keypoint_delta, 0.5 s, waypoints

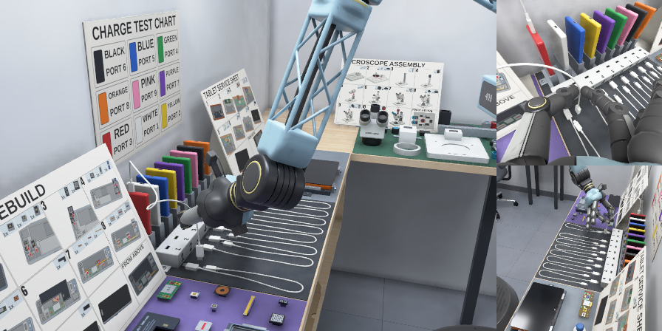R -104 463 903, -53 56 64, 77 0 64, 1, tips 0 -12 176, 30 125 157, 0 12 178, -30 124 158. Base. Camera 574, 0 36 93, 100 -1 0

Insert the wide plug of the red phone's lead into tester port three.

R478515504507500506500500500t500502499i500500500m500497498r500501500 B500500500
